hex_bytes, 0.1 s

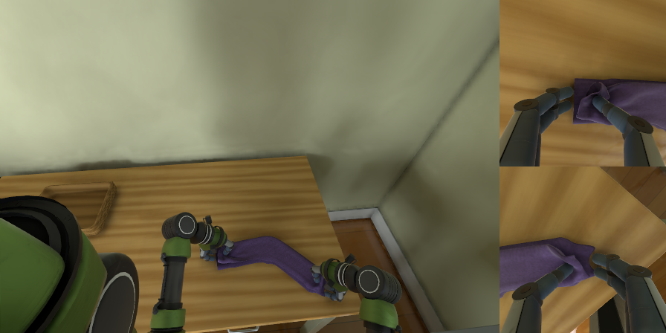R 237 803 232, -6 100 6, 71 8 -70, 28, tips 0 -23 145, 12 22 146, -12 24 146. L -108 803 335, 8 100 2, 98 -8 20, 29, tips 0 23 146, 12 -22 147, -12 -24 147. Base. Head 21 47. Camera 1566, 0 73 68, 100 0 0

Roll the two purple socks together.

8007F5802800800800D5080080E8008007F180080080080080180C8037F87EE7FED8C8007E68008008127FE800800800800800800800800
